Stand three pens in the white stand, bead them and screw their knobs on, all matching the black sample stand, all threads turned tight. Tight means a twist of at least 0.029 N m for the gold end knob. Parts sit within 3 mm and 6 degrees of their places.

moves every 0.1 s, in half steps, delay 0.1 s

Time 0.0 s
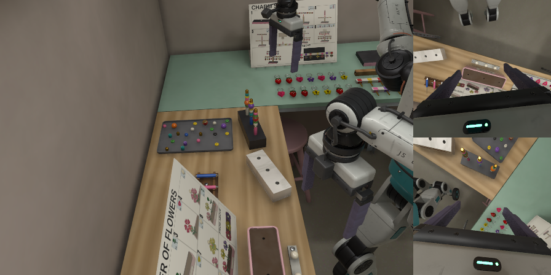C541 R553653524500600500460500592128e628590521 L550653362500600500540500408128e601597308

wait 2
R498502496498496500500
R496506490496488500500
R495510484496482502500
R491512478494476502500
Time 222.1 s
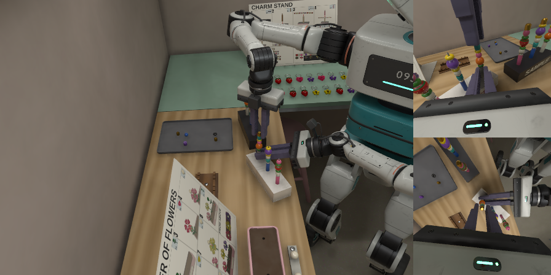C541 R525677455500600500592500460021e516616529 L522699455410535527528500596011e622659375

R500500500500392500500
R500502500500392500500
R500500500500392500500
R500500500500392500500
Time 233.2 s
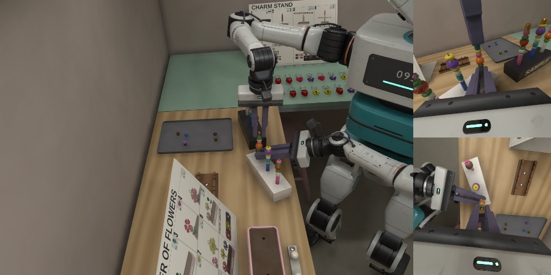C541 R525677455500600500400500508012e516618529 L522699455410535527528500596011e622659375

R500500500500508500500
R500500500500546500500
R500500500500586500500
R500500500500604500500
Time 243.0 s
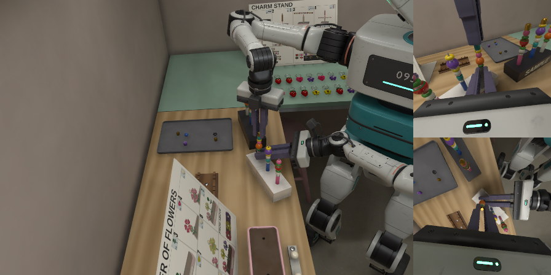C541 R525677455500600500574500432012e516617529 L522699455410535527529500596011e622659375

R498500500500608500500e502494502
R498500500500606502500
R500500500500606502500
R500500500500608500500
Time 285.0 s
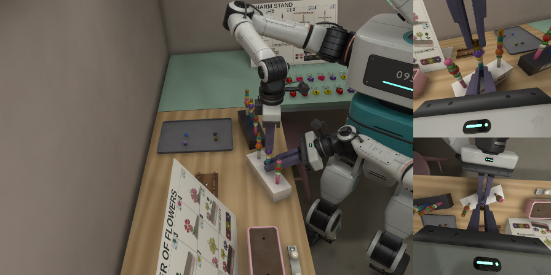C541 R530677440500600500467500406012e514603513 L528699441413548510511500599011e622651369

R500498500500608500500e504488500
R500500500500600500500
R500500500500562500500 L500500500
R500498500500522500500
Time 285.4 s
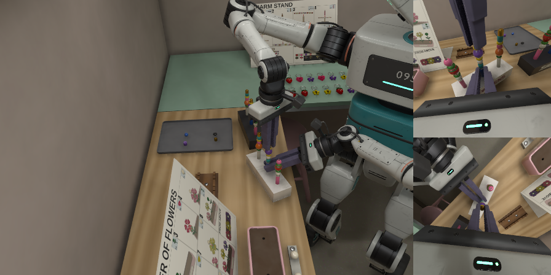C541 R530677440500600500415500447012e514601513 L528699441413548510511500599011e622651369

hold
hold
R500500500500500500510
R500500500500500500509
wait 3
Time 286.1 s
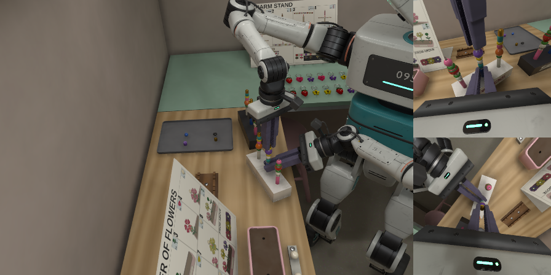C541 R530677440500600500414500448019e514601513 L528699441413548510511500599011e622651370

hold
R500500500500492500500
R500500500500456500500
R500500500500418500500e498504502
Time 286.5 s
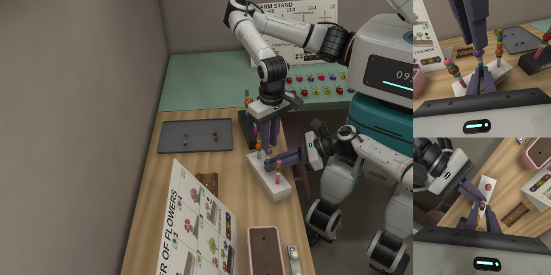C541 R530677440500600500418500442021e514602513 L528700441413548510511500599011e622651370

R500500500500400500500
R500500500500398500500
R500502500500398500500e498508502
R498500500500396500500
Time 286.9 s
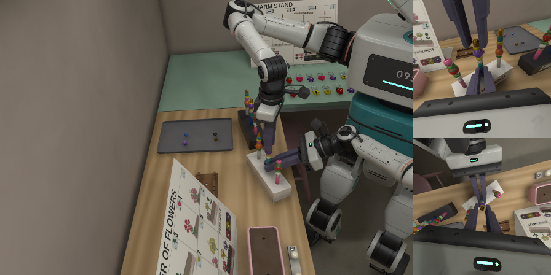C541 R530677440500600500469500405021e514603513 L528699441413548510511500599011e622651370

R500500500500396500500
R500500500500398500500e500502498
R500500500500398500500
R500500500500396500500
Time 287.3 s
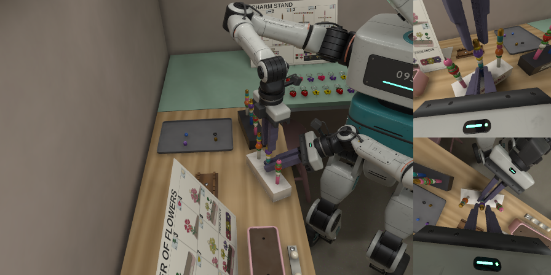C541 R530677440500600500554500416021e513604513 L528700441413548510511500599011e622651370

R500500500500396500500
R500500500500398500500e498506502
R500500500500398500500
R500500500500396500500
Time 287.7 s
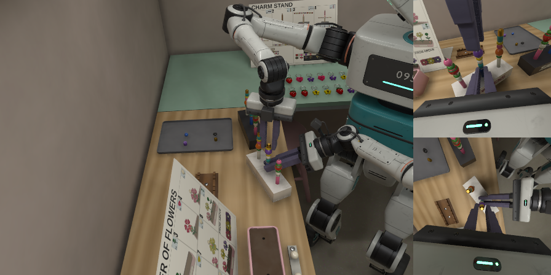C541 R530677440500600500595500469021e513606513 L528699441413548510511500599011e622651370

R500500500500396500500e500502502
R500500500500398500500
R500500500500398500500
R500500500500396500500
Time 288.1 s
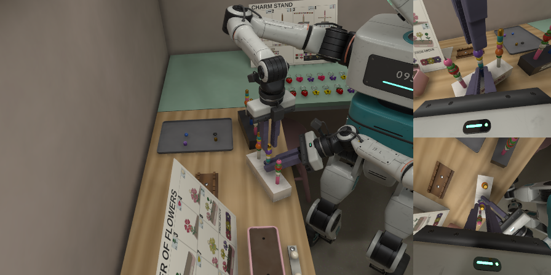C541 R530677440500600500584500554021e513607514 L528699441413548510511500599011e622651370

R500500500500396500500e500502498
R500500500502398500500
R500500500502398500500
R500500500500396500500
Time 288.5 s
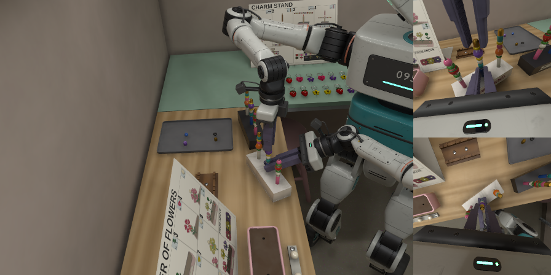C541 R530677440500600500521500598021e512609513 L528699441413548510511500599011e622651370

R500500500500396500500e500500502
R500500500500396500500
R500500500500398500500
R500500500500398500500
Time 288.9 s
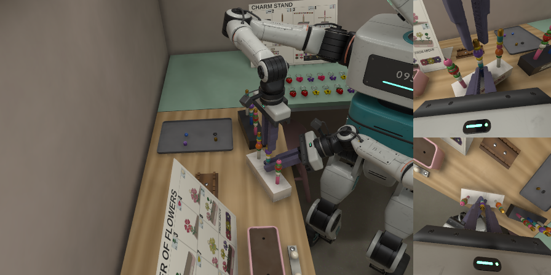C541 R530677440500600500454500589021e512609513 L528699441413548510511500599011e622651370

R500500500500396500500e500500498
R500500500502404500500
R500500500500440500500
hold
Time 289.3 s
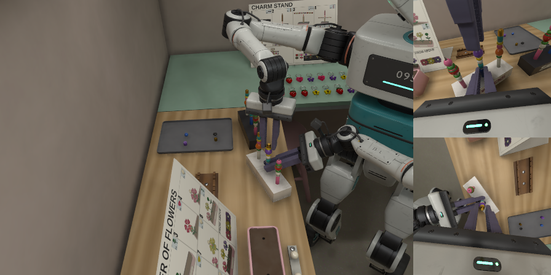C541 R530677440500600500405500532021e512610513 L528699441413548510511500599011e622651370

hold
hold
R500500500500500500479
hold
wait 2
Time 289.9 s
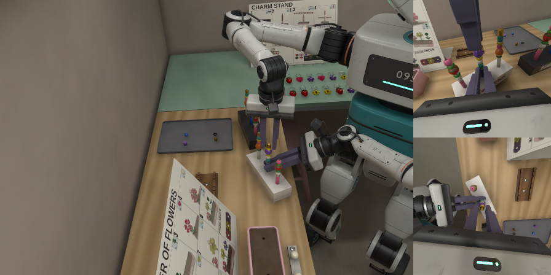C541 R530677440500600500403500523021e512610514 L528699441413548510511500599011e622651370

hold
hold
R500500500500524500500
R500500500500568500500
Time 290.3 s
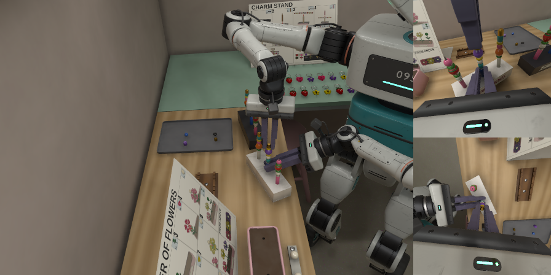C541 R530677440500600500403500526012e512610514 L528699441413548510511500599011e622651370

R500500500500596500500
R500500500500604500500e502490498
R500500500500606500500
R500500500500606500500
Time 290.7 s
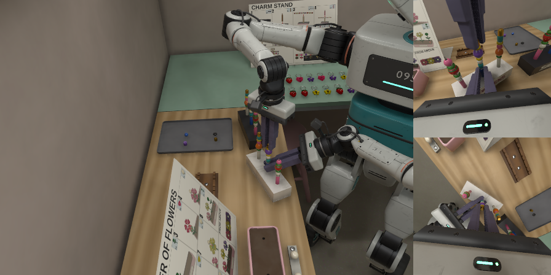C541 R530677440500600500444500583012e512609514 L528699441413548510511500599011e622651370

R502500500500606500500e502492496
R502500500500606500500
R500500500500606498500
R500500500500606498500
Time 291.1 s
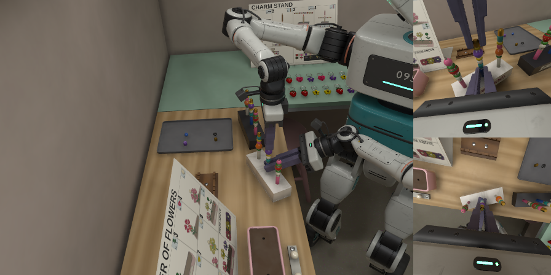C541 R530677440499600500521500598012e512608513 L528699441413548510511500599011e622651369

R500500500500606500500e502490500
R500500498500604500500
R500500498500606500500
R500500500500606500500e502492502
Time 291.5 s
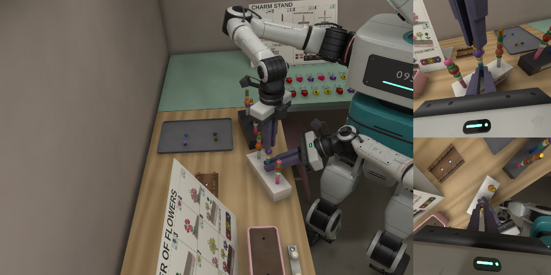C541 R530677440500600500585500553012e512607513 L528699441413548510511500599011e622651369

R500500500498606500500
R500500500498606500500
R500500498500606500500
R500500498500606500500e502488498
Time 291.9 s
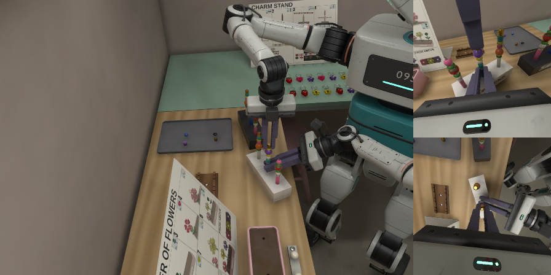C541 R530677441500600500597500476012e513606513 L528700441413548510512500599011e622651369

R500500500500608500500
R500500500500608500500
R500500500500606500500
R500500500500606500500e504490500
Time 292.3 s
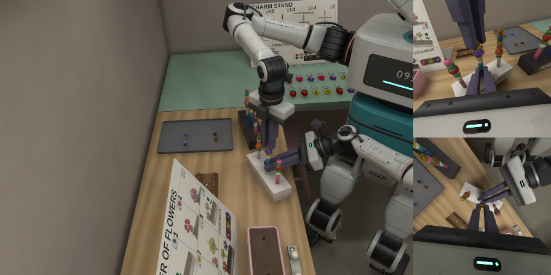C541 R530677440500600500558500418012e513605513 L528699441413548510512500599011e622651369

R502500500500606500500
R500500500500606500500
R500500500500606500500e502490498
R500500500500608500500
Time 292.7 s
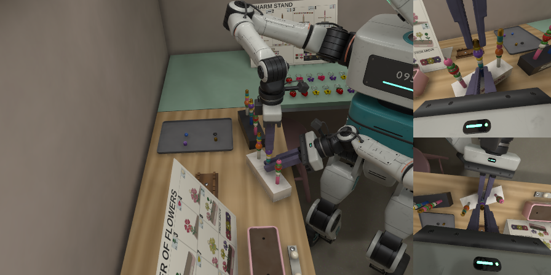C541 R530677440500600500482500402013e514603513 L528699441413548510512500599011e622651369

R500500500500584500500
R500500500500540500500
hold
hold
